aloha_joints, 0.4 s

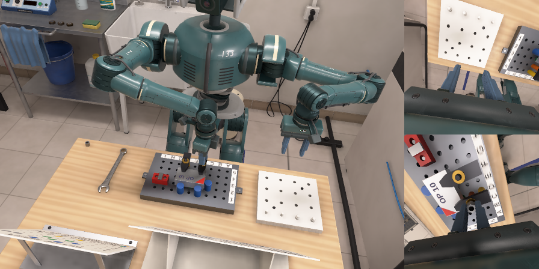R joints 103 8 -108 107 -82 72 15, 347 30 87, 1 0 -100, -99 16 -1, 16. L joints 85 76 -70 126 -82 103 -128, 342 311 186, 0 0 -100, 2 -100 0, 46. Torso joints 419. Base. Camera 1059 107 874, -72 -9 -68, -16 99 5
[1.482, 1.325, -1.214, 2.203, -1.424, 1.800, -2.232, 0.41, 1.795, 0.147, -1.878, 1.873, -1.439, 1.251, 0.264, 0.15, 0.419, 0.000, 0.000, 0.000]

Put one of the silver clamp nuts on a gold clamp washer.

[1.482, 1.324, -1.214, 2.203, -1.424, 1.800, -2.232, 0.41, 1.839, 0.133, -1.924, 1.870, -1.399, 1.204, 1.216, 0.00, 0.419, 0.000, 0.000, 0.000]
